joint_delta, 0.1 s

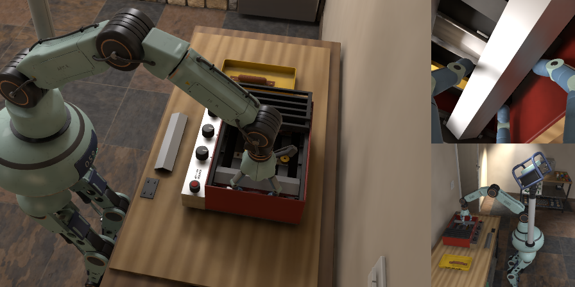R joints 8 46 72 5 56 79, 607 -71 946, 1 6 -100, 1 -100 -6, 80, tips 0 -49 147, 41 25 146, -41 25 146. Torso joints 307. Base. Camera 634 -758 1954, -12 62 -77, 98 20 0

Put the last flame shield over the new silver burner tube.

R500498500500502500501t500501500i500500500m500500500 B500500500
